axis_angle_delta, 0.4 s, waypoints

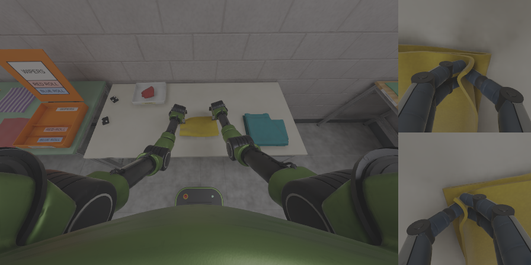R 700 -119 839, 1 -1 -100, -100 0 -1, 0, tips 0 -7 145, 12 2 147, -12 5 147. L 669 127 839, 0 0 -100, 100 5 0, 0, tips 0 9 145, 12 -7 148, -12 -5 147. Base. Head 0 62. Camera 100 0 1724, 47 0 -88, 0 -100 0

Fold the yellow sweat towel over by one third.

right position: 0.0 0.0 0.0; thumb: 0.0 3.1 -2.1; index: 0.0 -2.6 -1.6; middle: 0.0 -2.5 -1.5
left position: -0.2 0.0 0.1; rotation: -0.01 0.97 0.23 0.1; gripper: 0.0; thumb: 0.0 -3.3 -2.2; index: 0.0 2.9 -1.7; middle: 0.0 2.6 -1.6
base: 0.0 0.0 0.0
head: -0.1 0.0
